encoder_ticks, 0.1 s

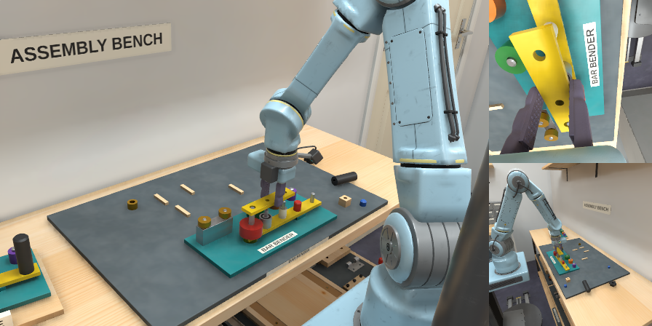R joints 37 24 35 134 -36 33 -79, 407 -47 108, 0 1 -100, -100 -1 0, 29. Torso joints 497. Base. Camera -161 614 622, 64 -63 -44, -68 -73 5
2467,2316,2443,3576,1639,2429,1146,29,497,0,0,2048

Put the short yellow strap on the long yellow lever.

2439,2338,2412,3584,1615,2392,1187,18,497,0,0,2048
